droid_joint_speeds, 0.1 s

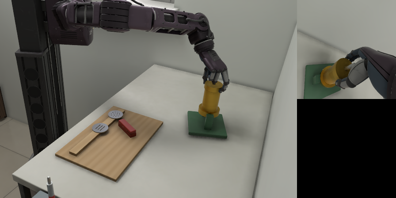R joints 112 54 -119 83 67 -73 83, 584 -375 166, 0 1 -100, 66 -75 -1, 54, tips 13 7 104, 20 73 105, 5 73 105, -8 34 51, -18 33 46. Torso joints 589. Base. Camera 335 -1200 569, 4 87 -49, 100 -1 6

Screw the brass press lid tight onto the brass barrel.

[0.23, -0.99, -1.15, -1.00, 1.29, -0.36, 1.40, 0.52, 0.000, 0.000, 0.000, 0.000, 0.000, 0.000, 0.000, 0.000, 0.000, -0.005, -0.001, -0.010, 0.000, 0.000, 0.000, 0.000, 0.000, 0.000, 0.00]
